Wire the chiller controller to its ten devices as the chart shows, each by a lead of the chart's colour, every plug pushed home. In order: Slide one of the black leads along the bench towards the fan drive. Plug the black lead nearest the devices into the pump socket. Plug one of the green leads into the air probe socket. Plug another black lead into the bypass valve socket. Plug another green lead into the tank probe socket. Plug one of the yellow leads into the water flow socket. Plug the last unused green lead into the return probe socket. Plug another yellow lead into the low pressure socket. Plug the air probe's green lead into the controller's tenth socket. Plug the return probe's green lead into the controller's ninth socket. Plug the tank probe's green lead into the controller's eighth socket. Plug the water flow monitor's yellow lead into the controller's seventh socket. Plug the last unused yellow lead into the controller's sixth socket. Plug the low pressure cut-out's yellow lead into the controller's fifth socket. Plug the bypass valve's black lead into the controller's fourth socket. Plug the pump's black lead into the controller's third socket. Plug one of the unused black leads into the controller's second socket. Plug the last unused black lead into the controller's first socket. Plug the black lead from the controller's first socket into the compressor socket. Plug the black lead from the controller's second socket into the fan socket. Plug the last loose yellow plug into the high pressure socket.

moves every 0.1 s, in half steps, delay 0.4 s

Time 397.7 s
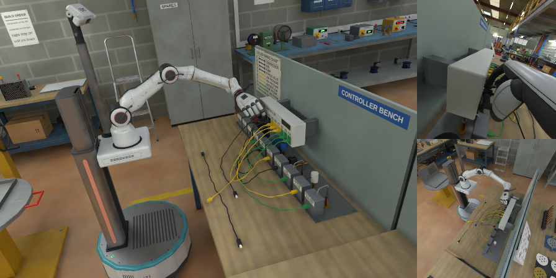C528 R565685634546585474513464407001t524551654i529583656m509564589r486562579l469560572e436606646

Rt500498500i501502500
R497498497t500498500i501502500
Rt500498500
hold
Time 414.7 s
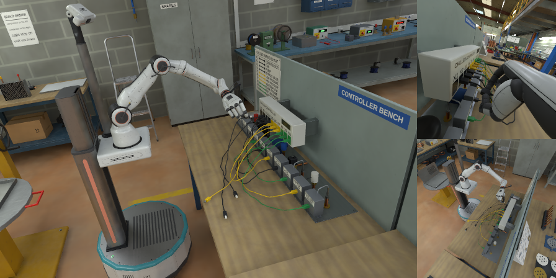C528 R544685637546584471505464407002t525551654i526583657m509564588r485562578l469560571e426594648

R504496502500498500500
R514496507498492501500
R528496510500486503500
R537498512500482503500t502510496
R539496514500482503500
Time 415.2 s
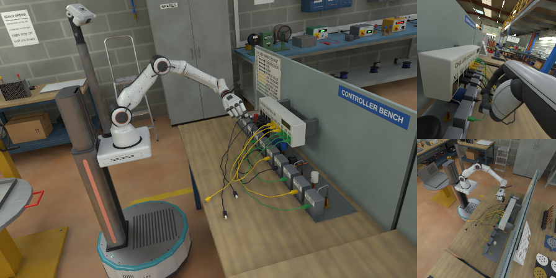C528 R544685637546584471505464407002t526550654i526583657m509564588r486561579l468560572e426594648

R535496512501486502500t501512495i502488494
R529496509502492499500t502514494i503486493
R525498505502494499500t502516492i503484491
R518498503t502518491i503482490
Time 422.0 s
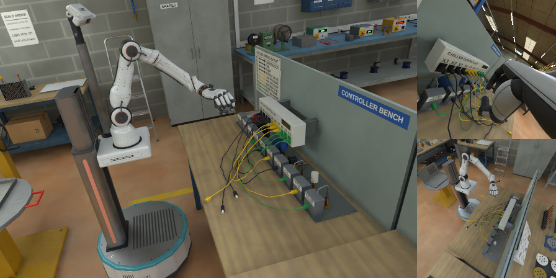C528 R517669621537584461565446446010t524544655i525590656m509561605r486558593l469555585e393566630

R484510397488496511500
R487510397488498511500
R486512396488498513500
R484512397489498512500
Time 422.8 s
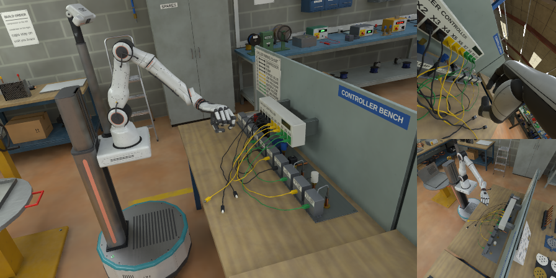C528 R510675575524582448579453461010t524544655i525590656m509561605r486557594l469555585e390565618

R487510397489498512500
R489510396491498514500
R487512397491496514500
R487512397489496515500
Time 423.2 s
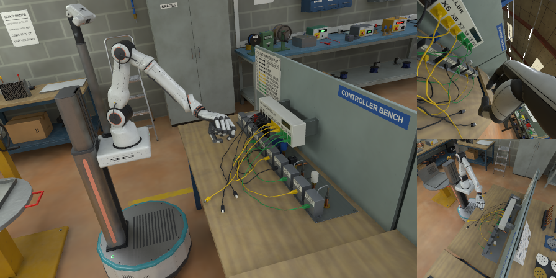C528 R506678553516580443584459466010t524544655i525590656m509561605r486557594l469555585e392565612

R486520398490494516500
R488530401492492518500
R488544407492490521500
R490558416493488522500
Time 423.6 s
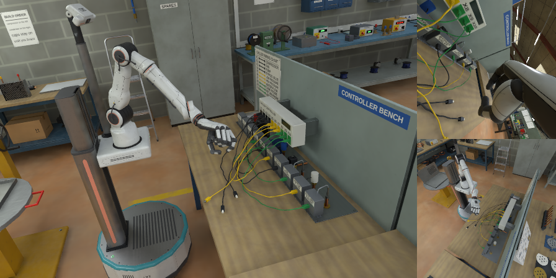C528 R502681530508578437590467471010t524544655i525590656m509561605r486557594l469555585e396568605

R492568427494488521500
R493576434496486522500
R494570447496486520500
R493560458498488515500
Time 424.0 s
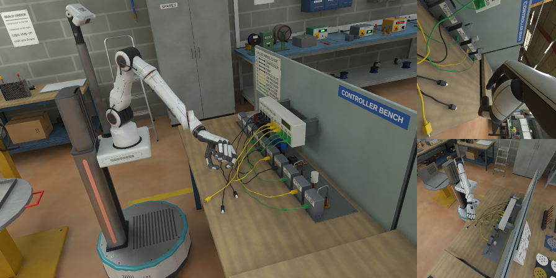C528 R499689512501575434595480478010t524544655i525590656m509561605r486557594l469555585e400571597

R498540473498492510500
R500522484500496506500
R499508493
hold
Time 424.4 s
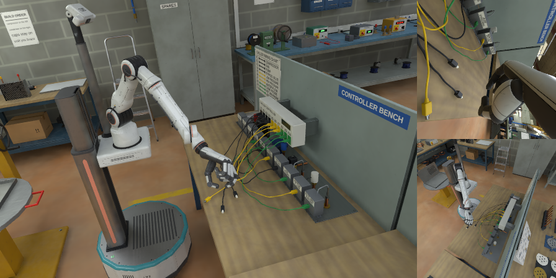C528 R497706497495573432599497489010t524544655i525590656m509561605r486557594l469555585e409582584

hold
hold
hold
hold
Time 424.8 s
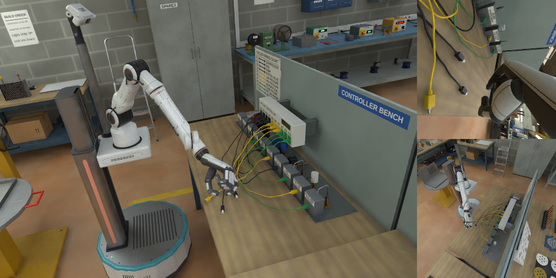C528 R497710495494573432600500491010t524544655i525590656m509561605r486557594l469555585e411584582

R501496504
hold
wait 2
R498508501497498500500
R497522503492498499500
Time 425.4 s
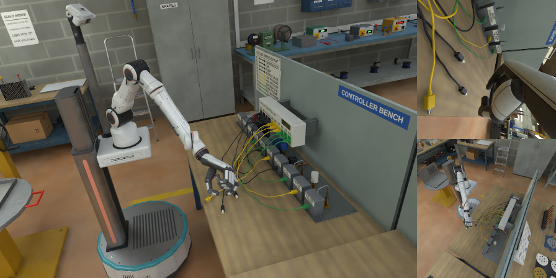C528 R497709495494573432600500491010t524544655i525590656m509561605r486557594l469555585e411584582

R495546507484498500500
R495560507480498501500
R495558507483496502500
R497546505487498501500
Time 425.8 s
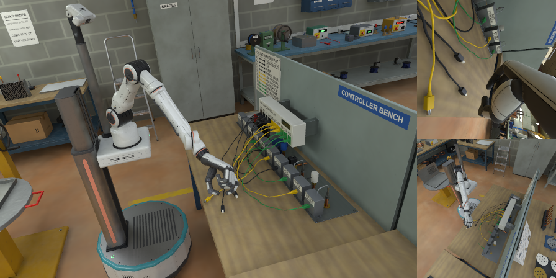C528 R497711495494572431600500492010t524544655i525590656m509561605r486557594l469555585e412585581

R497536503
R498530501497498500500
R498524501497498500500
R497522503
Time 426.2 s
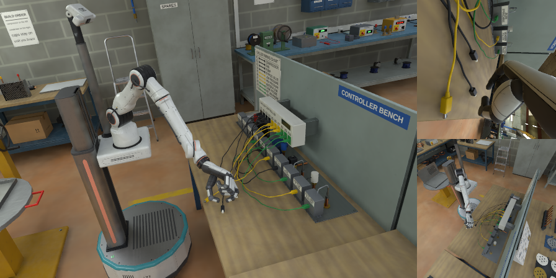C528 R497722495495563423600500493010t524544655i525590656m509561605r486557594l469555585e419593579

hold
R498502501
hold
hold
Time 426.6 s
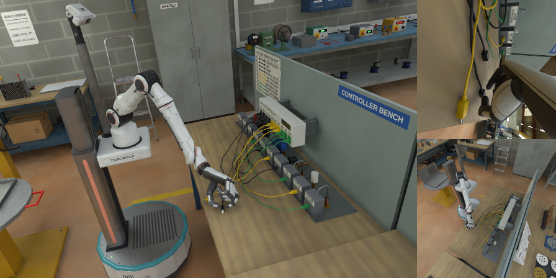C528 R497729495495561421600500494010t524544655i525590656m509561605r486557594l469555585e422598577

hold
R497500503
R497502503
R498504501
R500502500t500502500i500497500
R498502501t501504500i501495500
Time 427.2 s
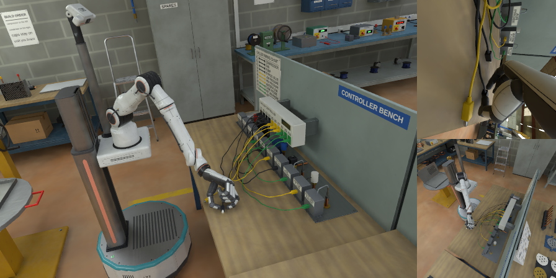C528 R497730496495561421600500494010t524544655i525590656m509561605r486557594l469555585e422598577

Rt501504500
Rt501504500i501495500
Ri500495500
R496504501t500502500i500495500
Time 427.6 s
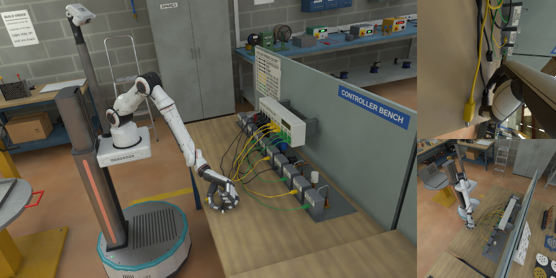C528 R497731496495561421600500494008t524545654i525588657m509561605r486557594l469555585e423599576

R496504501t500498500i500499500
Rt501505497i501493496m500501498r500500498l501500498
Rt502513493i503486492m500500496r500500496l501501496
Rt503520490i504481489m500500495r500500496
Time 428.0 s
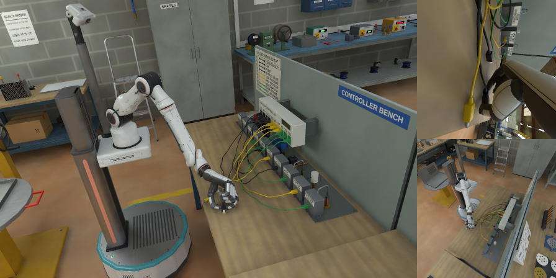C528 R497731496496561421600499494003t524548655i525584657m509561605r486557594l469555585e423599576

Rt503518492m500500495r500500496l501501496
Ri503481490m500500495r500500496l501501496
Rm500500496r500500496
Rm500500496r499501496l500501497
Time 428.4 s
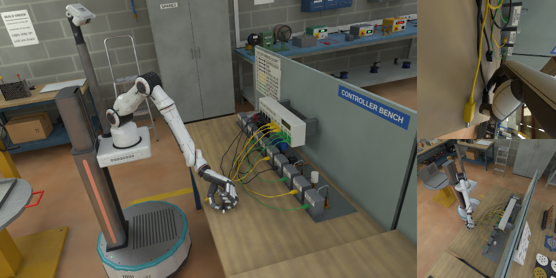C528 R497731495496561421600499494001t524550653i526583656m509562601r486557590l470556581e423599576

Rm500500496r499501496l500501497
R498496501m500500496r500501496l500501497
R498490501m500501496r500501496l500501497
R497480503t502517493i503483491m500501497l500501497
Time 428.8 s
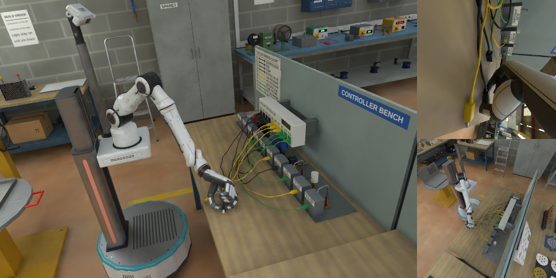C528 R497731496496561421600499494001t524550653i525583656m509562595r486557586l470557577e423599576

R495466507t502512495i503487494m500501497r499501497
R496454514500496500500t501508497i502491496m500501497r499502498l500501498
R499444530499492498500t501507497i502492496m500502498
R503438546497488497500t501508496i501491495m500501500r500502499
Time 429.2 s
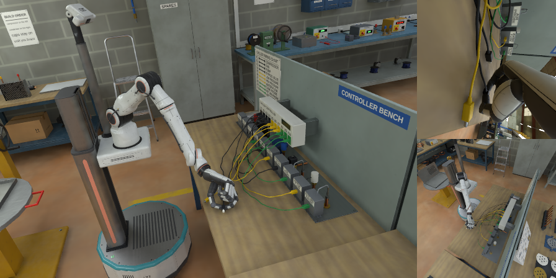C528 R497729496495561421600500494001t524550654i526583656m509563590r486558581l469559573e422597577

R503430561497482497500r500502500
R504426574497480497500t501511496i501489494l500500501
R502424578496478495500t502513495i503487493
R502424578495478494500t502515494i503485492
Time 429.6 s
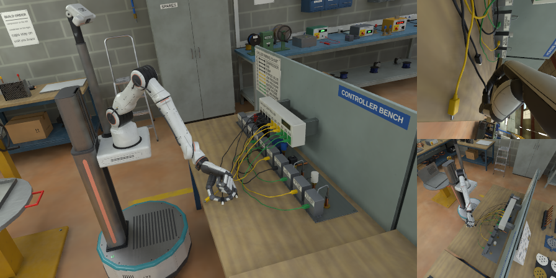C528 R497718502501560420600498500002t524550654i526583657m509564588r486560579l469560571e417588582

R502424578495478494500t502517492i503483490
R502428581495476494500t502518491i503482489
R501438589496476495500
R501450595497474497500
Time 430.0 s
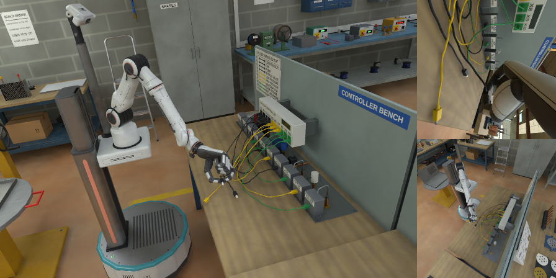C528 R499701518516557419599495516002t524550654i526582656m509564588r486561579l468560572e406576592

R499464602499472498500
R496478605500472500500
R494492606501470502500
R494502606501470502500
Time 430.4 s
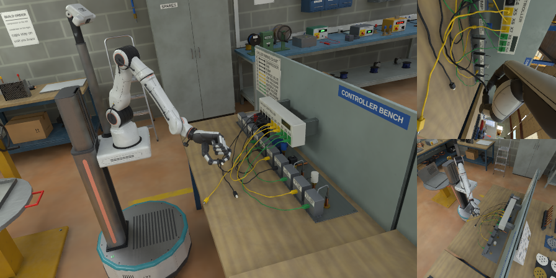C528 R500688537533553422594493534002t524550654i526582656m509564588r486561579l468560572e395568602

R493506607503470503500
R494506606503470503500
R496506607503468503500
R494508606503468503500
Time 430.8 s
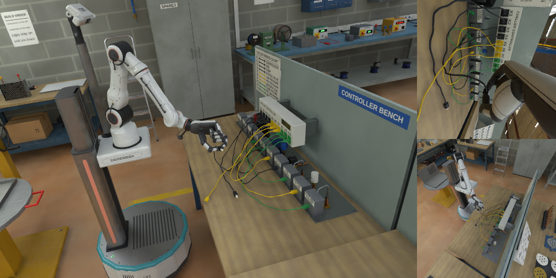C528 R500685560548552430584493553002t524550654i526582656m509564588r486561579l468560572e388564608

R494506606503466503500
R494506606503466503500
R494506606503466503500
R497504606503466503500
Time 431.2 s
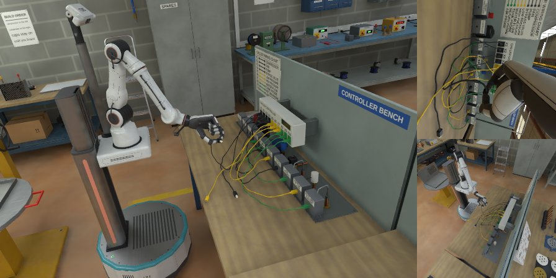C528 R500686584561554442571495570002t524550654i526582656m509564588r486561579l468560572e384563612

R497506606503466503500
R497506606503464503500
R497508606503464503500
R500510603503464503500
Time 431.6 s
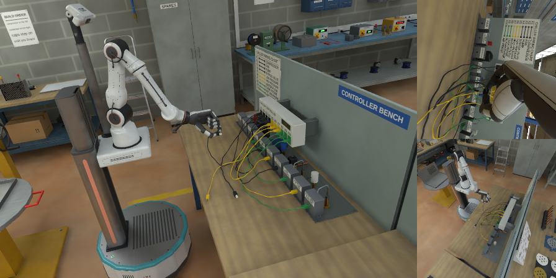C528 R500688607572555458552496585002t524550654i526582656m509564588r486561579l468560572e383563615

R506516601504464505500
R513524600502464506500
R523532597502466506500
R529538591502468506500
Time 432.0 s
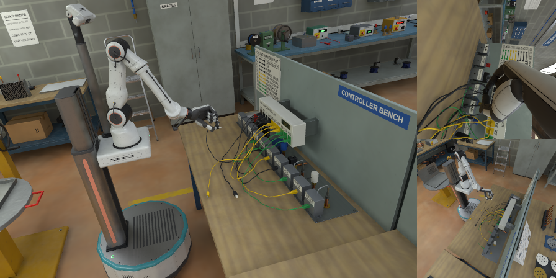C528 R500689631579557477530497595002t524550654i526582656m509564588r486561579l468560572e385563617

R537544588501468504500
R544548581501468504500
R552548569500472503500
R560542556500476500500
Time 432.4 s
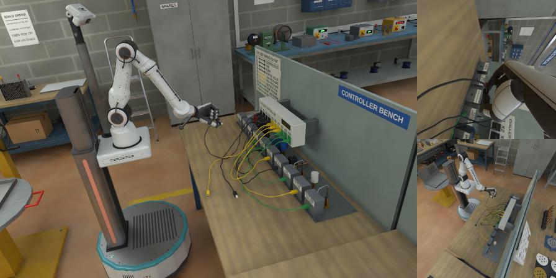C528 R505696653580560496507498600002t524550654i526582656m509564588r486561579l468560572e398568620

R562536544502482499500
R559530531500486497500
R543520518500490497500
R526510509500492497500
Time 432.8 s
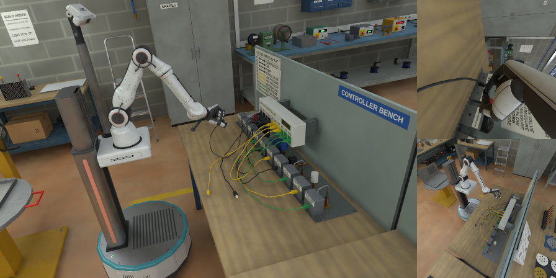C528 R516707669578562510487500599002t524550654i526582656m509564588r486561579l468560572e415577624

R511502504
R503500500
Rt503516493i503483490
Rt502512495i502487493m500500499r500501499l501500499
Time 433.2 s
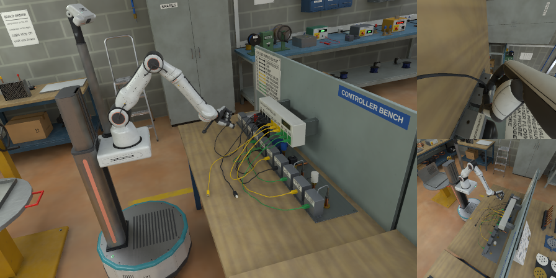C528 R526711675578561516479501598002t524550654i526582656m509564588r486561579l468560572e424585625

Rt502508497i502491495r500501498
Rt502507497r500500499
hold
R497498497t501507497m500500501
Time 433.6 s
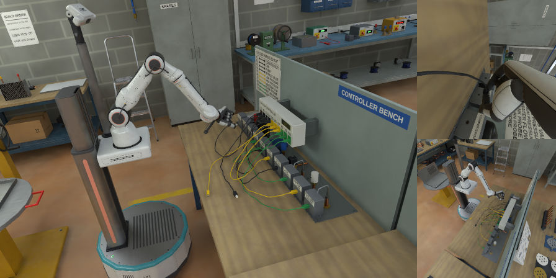C528 R527712675578561517479501598002t524550654i526582656m509564588r486562579l468560572e425586625

hold
hold
hold
R505504493
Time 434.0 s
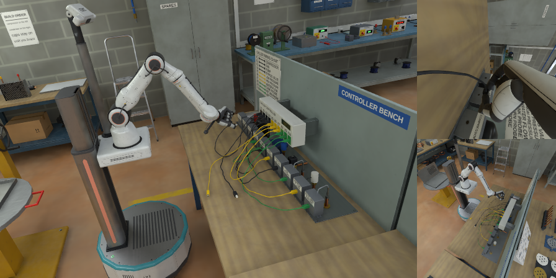C528 R527712675578561517479501598003t525549654i526582656m509564588r486561578l469560571e425586625

R512512484
R525524470
R533534458
R540538452
R543538452t501509497r499500501l501499501
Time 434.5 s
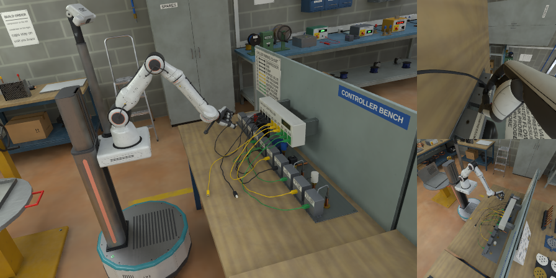C528 R528712674578561517479501598003t525549654i526582656m509564588r486561578l469560571e426587625

R539530463t501507498i501492496
R531518478t501510497i502490495
R528508489500500500500t501512495i502488493
R524504497t501510496i502490494r500500499
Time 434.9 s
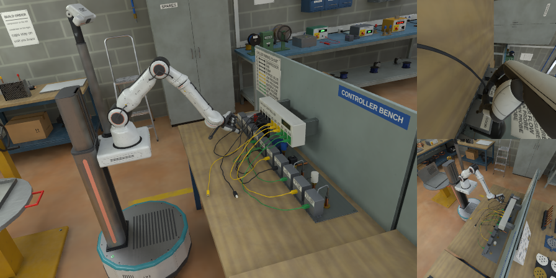C528 R535720665578561517478501598003t525549654i526582656m509564588r486561578l469560571e434596620

R520500501t501507497i501492495
R513498502
R507498502
R504498502
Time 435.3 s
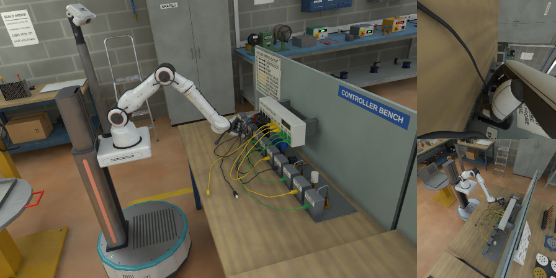C528 R543725660577561517478500598002t524550654i526582656m509564589r485561579l469559572e438601618

R504496502
R504496502
R506498500
Rt501508497i502491496
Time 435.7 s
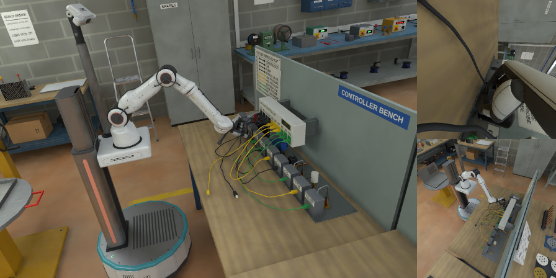C528 R546725661577561517478500598002t525549654i526583656m509564589r486561579l469559572e439603618

Rt501511496i502489495
Rt501513495i502487493
Rt502515494i503485492
Rt502517493i504483491
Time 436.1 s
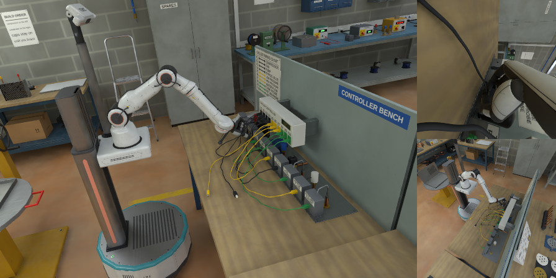C528 R546725661577561517478500598003t525549653i526582656m509564589r486561579l469559572e439603619

R503498500t502518492i504482490
R504500502
R507500502t502518492
R511500504i499482490
R511502504
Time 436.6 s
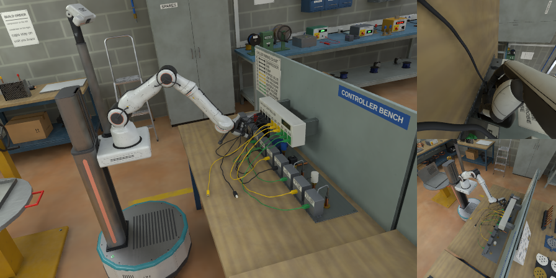C528 R547724661578561517478500598002t525550653i529582656m509564588r486561579l469559572e439603618

R512500505
R512500505
R515500505
R517500504t504519491
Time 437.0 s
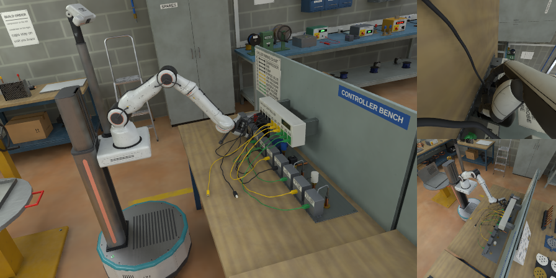C528 R548724661577561517478500598001t525550654i535581656m509564589r486561579l469559572e440604619

Rt502519491i490487493
hold
Ri494485492
Ri502481489
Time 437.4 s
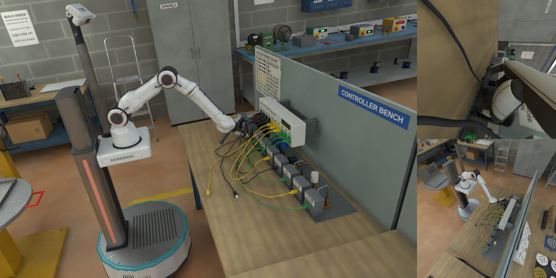C528 R549725661577561517478500598001t524549654i538579655m509564589r486561579l469559572e440605619

hold
hold
hold
hold
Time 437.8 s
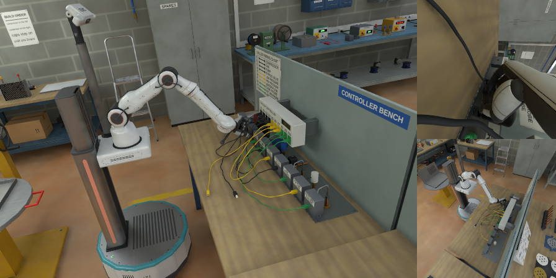C528 R550725662577561517478500598001t524550653i527582656m509564589r486561579l469559572e440605619

R504498502
R501498502
hold
R500498503
R498498504
R500498506
hold
Ri503483491
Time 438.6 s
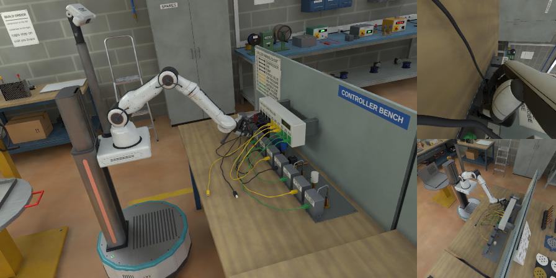C528 R550725662578561517478500598002t524550653i526582655m509564589r486561579l469559572e440605619

hold
hold
R498498501
R499498498t501514494i502487494
Rt500505498i501495498
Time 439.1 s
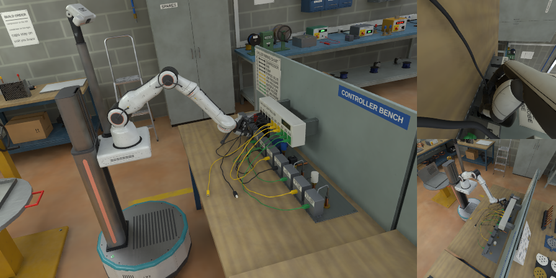C528 R550725662577561517478500598002t524550653i526581655m509564589r486561579l469559572e440605619

Rt500499500i500500499
Rt500498500i500501500
Rt500498500i500502500
Rt500498500i500502500
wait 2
R496500498t500499500
R489500496
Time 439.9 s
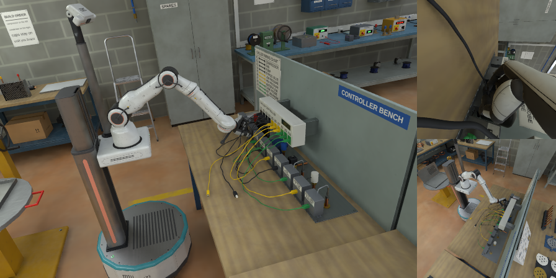C528 R550725662577561517478500598006t524546653i526584656m509564589r486561579l469559572e440605619

R482498495t500501500i499502500m500499503r500499502l500499502
R472498492500500503500t500501501m500498509r501498506l500498505
R467500492498500504500m500498509r501498505l500498504
R469498495498500504500t500500501m500499510r500498509l501498508
R476498497i500501501m499500507
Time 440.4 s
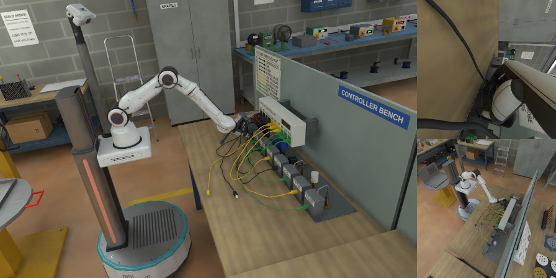C528 R549725662578561517478500598008t524546653i526585656m509564589r486561579l469559572e440605619

R486500496m500499505r499499506l501499505
Rm500500503r500500503l501500502
Rm500500503r500500503l501500502
Rt500503500i500497500l501500502
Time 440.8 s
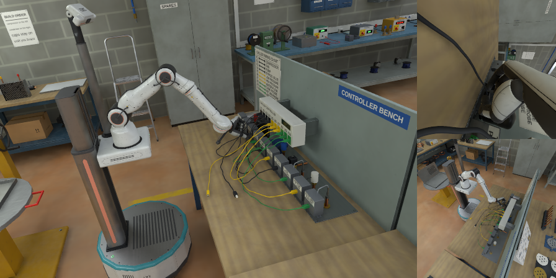C528 R542725660576563517478501598007t524546654i525587656m509562601r486558589l469556581e437601618

R497498500t500505500i500495500
Ri500494499
Rt500503500i501494499
Rt500502500i501495500m500501500
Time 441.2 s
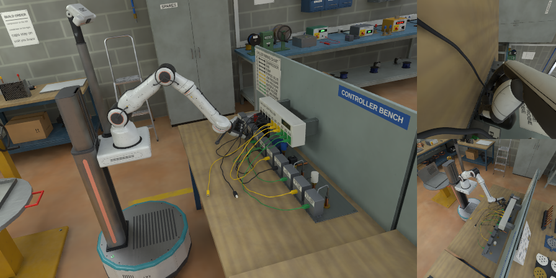C528 R542725660576563517478501598006t524547654i525588657m509561605r486558593l470556584e437601618

Rt500502500i501495500
Rt500503500i500495500
Rt500504500i500495500
Rt500504500i500495500
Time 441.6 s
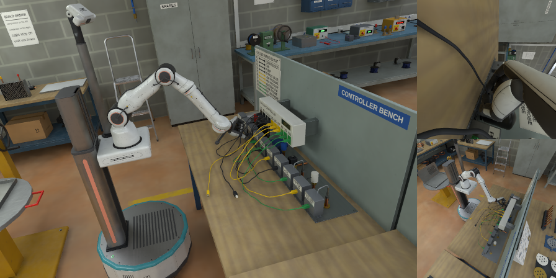C528 R542725660576563517478501598000t524552654i526581657m509561605r486558593l470556584e437600618

Rt500500499i500499499
Rt501508496i502491495m500500498r500500498l500500499
Rt502516491i503484490m500499495r500500496l500500496
R500498500t503522488i504479487r500500496l501500496
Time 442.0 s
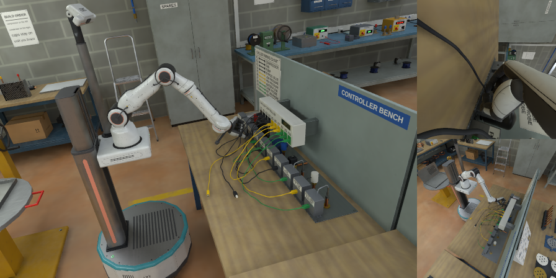C528 R541725660576563517478501598000t524553655i526577658m509562605r486558593l470556584e437600618

R503498500i502480487m500500495r500500496l501501496
R505496503t502521489m500500495r500500496l501501496
R511492504r500501496
R514492504t502520490i503483489m500500496r500501496l500501497
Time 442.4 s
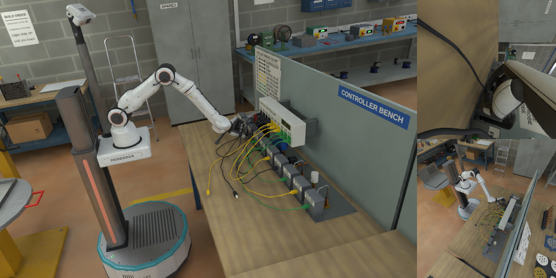C528 R542725660576563516478501598000t526555654i531574656m509561601r486557590l470556581e437600618

R518492505m500500496r500501496l500501497
R521492506m500500496r499501496l500501497
R522492504m500501496r499501496l500501497
R521492503
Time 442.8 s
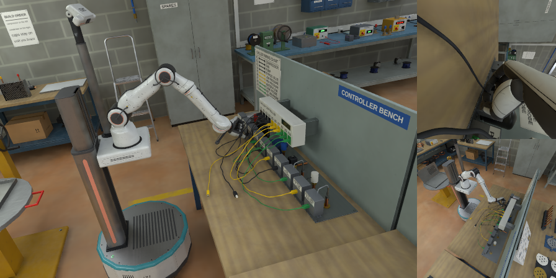C528 R542725660575564516478500598000t526556653i527573655m509561596r486558585l470557577e438601618

R521490503m500502498r500502498l500501498
hold
hold
R508494501
